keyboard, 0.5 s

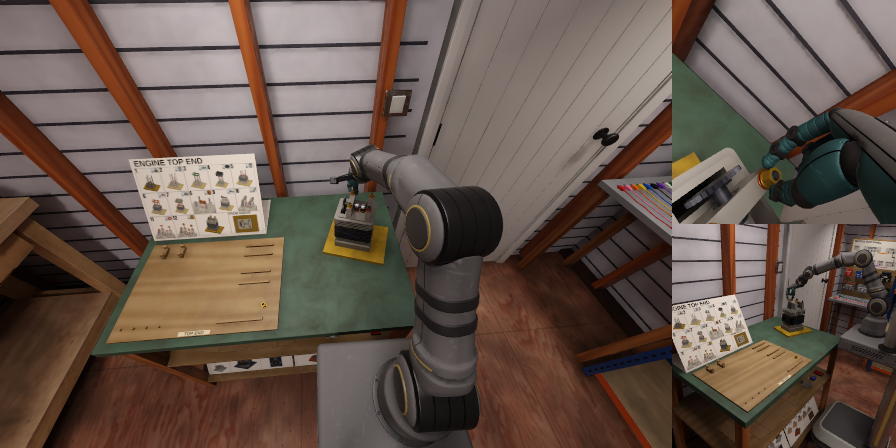R 56 519 587, 0 100 2, -3 -2 100, 0, tips 4 31 104, 23 47 105, 5 38 58. Base. Camera 746, 0 76 65, 100 0 0

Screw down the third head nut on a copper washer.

> thumb 8 3 -1 index -3 -3 -1
